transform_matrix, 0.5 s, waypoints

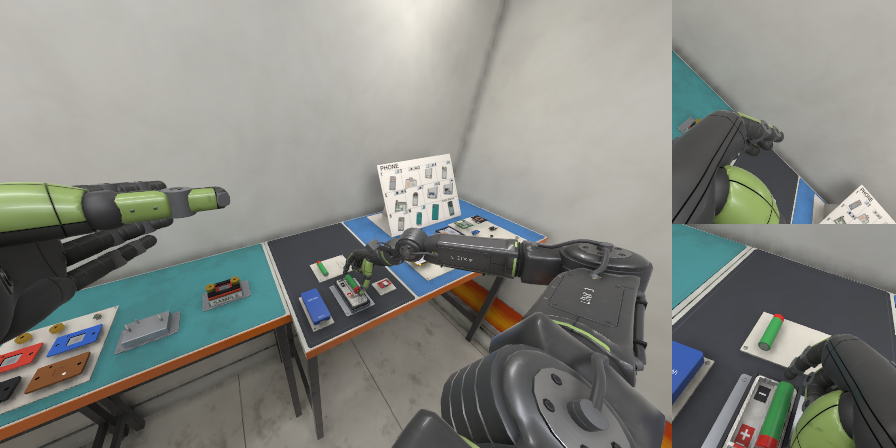R 416 -416 46, 11 40 -91, 97 -26 0, 51, tips 15 1 125, 15 92 126, 6 44 65, -10 42 57, -22 41 52. L 306 -75 460, 22 -97 -14, -95 -24 22, 96, tips 15 12 123, 21 -106 124, 4 -106 125, -13 -107 122, -28 -104 102. Camera 88 -62 539, 64 -56 -52, -66 -75 0
right matrix: 0.234 0.966 0.105 0.416 0.878 -0.257 0.403 -0.416 0.417 -0.002 -0.909 0.046; gripper: 0.051; thumb: 0.015 0.001 0.125; index: 0.015 0.092 0.126; middle: 0.006 0.044 0.065; ring: -0.010 0.042 0.057; little: -0.022 0.041 0.052
left matrix: 0.243 -0.946 0.216 0.306 -0.085 -0.242 -0.966 -0.075 0.966 0.216 -0.140 0.460; gripper: 0.096; thumb: 0.015 0.012 0.123; index: 0.021 -0.106 0.124; middle: 0.004 -0.106 0.125; ring: -0.013 -0.107 0.122; little: -0.028 -0.104 0.102

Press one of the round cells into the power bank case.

right matrix: 0.239 0.966 0.095 0.417 0.888 -0.257 0.381 -0.417 0.392 -0.007 -0.920 0.057; gripper: 0.052; index: 0.015 0.093 0.126; middle: 0.006 0.044 0.073; ring: -0.010 0.040 0.065; little: -0.022 0.040 0.058
left matrix: 0.242 -0.946 0.216 0.306 -0.084 -0.242 -0.967 -0.075 0.967 0.216 -0.138 0.460
